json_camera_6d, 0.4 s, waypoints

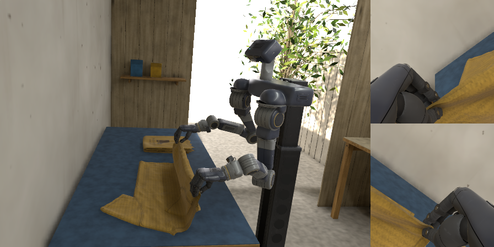R -44 107 1746, -56 82 15, -82 -51 -25, 0, tips 16 36 125, 22 51 126, 5 52 126, -12 47 122, -28 49 110. L 33 265 1156, -55 82 15, 82 51 24, 0, tips 15 -31 123, 21 -46 124, 3 -45 124, -12 -47 122, -27 -49 109. Base. Camera 1494, 7 -97 -25
{"right": {"position": [-0.044, 0.107, 1.746], "rotation": [0.123, 0.261, -0.958, -0.822, -0.514, -0.245], "gripper": 0.000, "thumb": [0.016, 0.036, 0.125], "index": [0.022, 0.051, 0.126], "middle": [0.005, 0.052, 0.126], "ring": [-0.012, 0.047, 0.122], "little": [-0.028, 0.049, 0.110]}, "left": {"position": [0.033, 0.265, 1.156], "rotation": [-0.124, -0.254, 0.959, 0.823, 0.514, 0.242], "gripper": 0.000, "thumb": [0.015, -0.031, 0.123], "index": [0.021, -0.046, 0.124], "middle": [0.003, -0.045, 0.124], "ring": [-0.012, -0.047, 0.122], "little": [-0.027, -0.049, 0.109]}, "base": [0.000, 0.000, 0.000]}

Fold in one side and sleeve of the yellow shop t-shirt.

{"right": {"position": [-0.013, 0.143, 1.760], "rotation": [0.128, 0.261, -0.957, -0.799, -0.545, -0.255], "gripper": 0.000, "thumb": [0.020, 0.073, 0.106], "index": [0.019, 0.030, 0.116], "middle": [0.005, 0.040, 0.120], "ring": [-0.012, 0.047, 0.122], "little": [-0.027, 0.049, 0.109]}, "left": {"position": [0.065, 0.301, 1.169], "rotation": [-0.130, -0.255, 0.958, 0.806, 0.535, 0.251], "gripper": 0.000, "thumb": [0.019, -0.063, 0.109], "index": [0.018, -0.029, 0.115], "middle": [0.005, -0.037, 0.120], "ring": [-0.012, -0.047, 0.122], "little": [-0.027, -0.049, 0.109]}, "base": [0.000, 0.000, 0.000]}
